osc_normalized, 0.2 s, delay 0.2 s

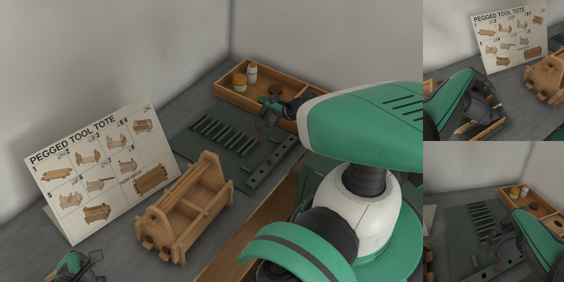R 435 -329 182, 31 35 -88, 76 -65 1, 7, tips 16 32 124, 15 63 125, 7 45 62, -10 43 56, -22 42 51. L 439 336 194, -9 -49 -86, -98 17 0, 20, tips 15 -22 124, 15 -71 125, 6 -44 74, -10 -40 66, -21 -39 60. Base. Camera -96 566 1131, 45 -55 -70, -77 -63 0

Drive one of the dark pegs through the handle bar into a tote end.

[0.046, 0.180, 0.090, 0.014, -0.003, 0.230, 1.00, 0.000, 0.000, 0.000, 0.000, 0.000, 0.000, 0.000, 0.000, 0.000, 0.000, 0.000, 0.000, 0.000, 0.000, 0.000, 0.000, 0.000, 0.000, 0.000, 0.000, 0.000, 0.59, 0.000, 0.000, 0.000, 0.000, 0.000, 0.000, 0.000, 0.000, 0.000, 0.000, 0.000, 0.000, 0.000, 0.000, 0.000, 0.000, 0.000, 0.000]
